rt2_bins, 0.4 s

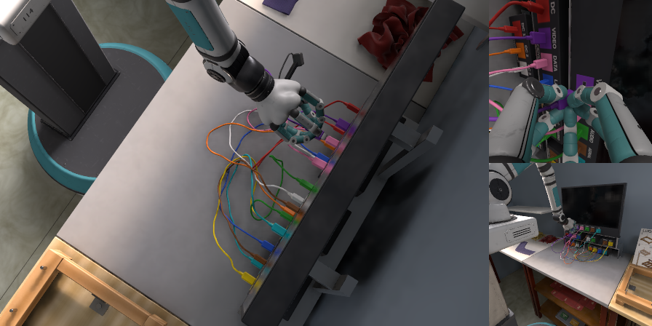R 717 97 234, 82 6 -57, 38 -80 46, 11, tips 0 -21 145, 8 -5 139, 7 8 140, -6 7 139, -20 4 143. Base. Camera 748 -245 1274, -11 19 -98, 85 53 1

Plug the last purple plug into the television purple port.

0 130 128 128 127 132 126 255 128 128 128 128 128 128 128 128 128 128 128 128 128 128 128 128 128 128
